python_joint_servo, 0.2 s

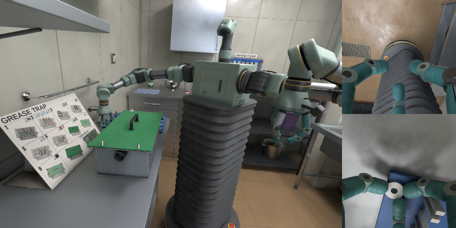R joints 72 67 -92 69 -114 82 -51, 470 -561 10, 0 0 -100, -87 -50 0, 19, tips 0 -24 132, 12 7 131, -13 7 131. L joints 110 87 -84 131 -125 138 -15, 288 408 275, 0 0 -100, 99 -17 0, 34, tips 0 25 147, 21 -13 146, -22 -13 147. Torso joints 433. Base. Camera 881 532 492, -65 -69 -32, -75 66 7
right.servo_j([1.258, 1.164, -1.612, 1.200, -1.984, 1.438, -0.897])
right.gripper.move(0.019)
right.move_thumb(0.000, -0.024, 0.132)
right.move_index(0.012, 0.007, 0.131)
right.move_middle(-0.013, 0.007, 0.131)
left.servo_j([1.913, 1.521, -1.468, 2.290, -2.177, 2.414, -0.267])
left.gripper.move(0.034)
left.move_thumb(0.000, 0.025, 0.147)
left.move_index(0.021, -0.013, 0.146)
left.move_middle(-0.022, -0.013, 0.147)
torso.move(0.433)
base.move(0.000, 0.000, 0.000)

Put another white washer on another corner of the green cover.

right.servo_j([1.293, 1.180, -1.614, 1.225, -1.999, 1.477, -0.903])
right.gripper.move(0.004)
right.move_thumb(0.000, -0.019, 0.131)
right.move_index(0.010, 0.006, 0.130)
right.move_middle(-0.011, 0.006, 0.131)
left.servo_j([1.913, 1.522, -1.468, 2.291, -2.177, 2.415, -0.267])
left.move_thumb(0.000, 0.026, 0.146)
left.move_index(0.022, -0.013, 0.147)
left.move_middle(-0.022, -0.013, 0.146)
